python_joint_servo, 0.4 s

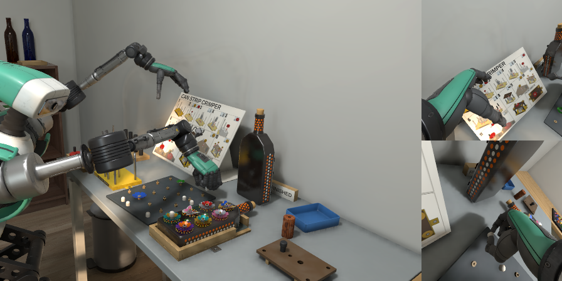R joints 130 11 -108 65 75 -89 98, 713 -78 28, 0 0 -100, 71 -71 0, 1, tips 17 34 106, 18 57 108, 6 43 69, -9 41 61, -21 40 56. L joints 141 55 -81 80 92 -74 35, 666 265 296, 20 -31 -93, -98 -4 -19, 96, tips 15 12 123, 21 -106 124, 4 -106 125, -13 -107 122, -28 -104 102. Torso joints 77. Base. Camera 354 -1146 555, 31 90 -30, 95 -31 4
right.servo_j([2.261, 0.190, -1.892, 1.135, 1.311, -1.546, 1.704])
right.gripper.move(0.001)
right.move_thumb(0.017, 0.034, 0.106)
right.move_index(0.018, 0.057, 0.108)
right.move_middle(0.006, 0.043, 0.069)
right.move_ring(-0.009, 0.041, 0.061)
right.move_little(-0.021, 0.040, 0.056)
left.servo_j([2.459, 0.965, -1.415, 1.402, 1.598, -1.299, 0.619])
left.gripper.move(0.096)
left.move_thumb(0.015, 0.012, 0.123)
left.move_index(0.021, -0.106, 0.124)
left.move_middle(0.004, -0.106, 0.125)
left.move_ring(-0.013, -0.107, 0.122)
left.move_little(-0.028, -0.104, 0.102)
torso.move(0.077)
base.move(0.000, 0.000, 0.000)

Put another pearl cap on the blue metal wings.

right.servo_j([2.359, 0.378, -1.857, 1.265, 1.324, -1.495, 1.477])
right.gripper.move(0.000)
right.move_thumb(0.017, 0.035, 0.106)
right.move_index(0.018, 0.054, 0.107)
right.move_ring(-0.010, 0.041, 0.061)
left.servo_j([2.456, 0.966, -1.416, 1.404, 1.597, -1.296, 0.620])
torso.move(0.078)
